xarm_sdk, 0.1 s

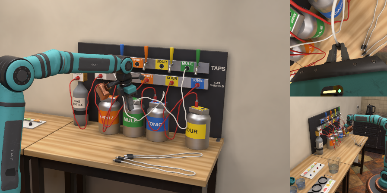R 592 -448 989, 23 -18 -96, -81 -58 -8, 14. Camera -1216 -551 1493, 97 2 -24, 2 -100 3
arm.set_servo_cartesian([592.1, -447.6, 988.7, -174.9, -15.9, -56.1])
arm.set_gripper_position(111)

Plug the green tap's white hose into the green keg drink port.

arm.set_servo_cartesian([616.6, -450.0, 1019.4, -175.0, -26.3, -53.6])
arm.set_gripper_position(0)
